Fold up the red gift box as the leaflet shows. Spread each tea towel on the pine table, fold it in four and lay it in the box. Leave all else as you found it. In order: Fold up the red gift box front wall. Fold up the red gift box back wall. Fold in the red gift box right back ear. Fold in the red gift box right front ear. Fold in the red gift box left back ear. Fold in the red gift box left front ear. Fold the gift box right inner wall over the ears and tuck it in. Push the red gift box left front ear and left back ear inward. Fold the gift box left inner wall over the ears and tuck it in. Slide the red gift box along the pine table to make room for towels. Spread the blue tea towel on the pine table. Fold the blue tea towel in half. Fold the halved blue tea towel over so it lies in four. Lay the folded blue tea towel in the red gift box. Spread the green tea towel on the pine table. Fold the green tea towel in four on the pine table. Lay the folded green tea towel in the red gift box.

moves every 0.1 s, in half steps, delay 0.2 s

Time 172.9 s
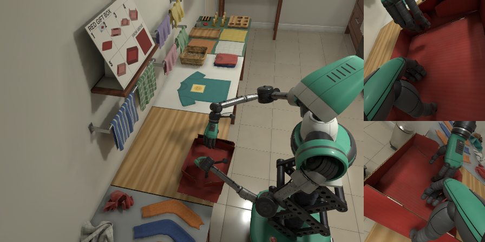C543 R531807528502600508466508406064t517499622i521577625m504577625r488578622l473579609e612760580 L515820489499600500518500402062t515492624i521414625m504416625r488415622l474416611e580785412

Rt499512500e503494505 Lt500493500
R497504503t499511500 Li500502500
R496504505t499511500 Lt500494500
R498504506t499509500
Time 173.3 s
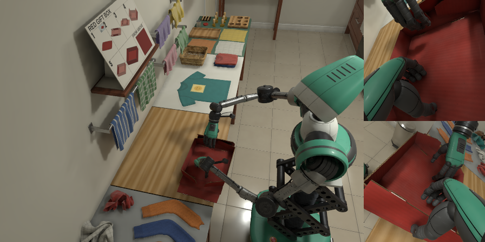C543 R531807529503600509466509406053t516509623i521578625m504577625r488578622l472580609e612759580 L515820489499600500518500402062t515492624i521414625m504416625r488415622l473416611e580785412

Rt499508500 Lt500495500
R497506503497500500500t499507500 Lt500496500i500501500m500500501
R496510505492500504500
R496514505485500506500t499505501 Lt500497501
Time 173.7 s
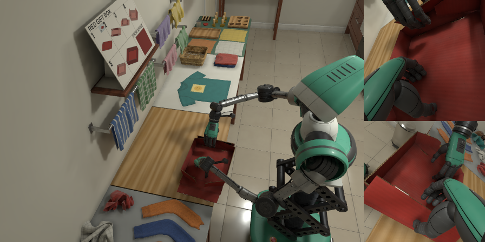C543 R532806530503600508466509406046t516517623i521578625m504577625r488578622l472580609e612759581 L515820489499600500518500402062t515492624i521414625m504416625r488415622l473416610e580785412

R497518503479500506500
R496524505478500508500
R496530502477500509500t499504500
R494532498475500508500t498506500 Lt501493500i500502501
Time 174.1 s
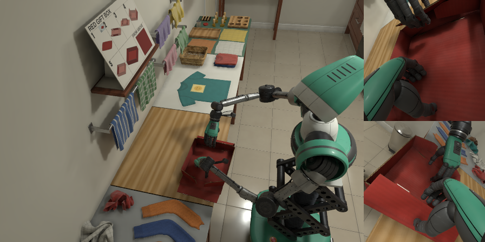C543 R532807530499600498466498406046t515517624i521578625m504577625r488578622l472580609e616761583 L515820489498600500518500402062t515492624i521414625m504416625r488415622l473416610e580785412

R494534495478500508500 Lt501491499i500504500m500501500
R492536494482500506500t498515499 Lt501489499
R491534489487498502500t498520499 Li500504500
R492530485t498526499 Lt501491500
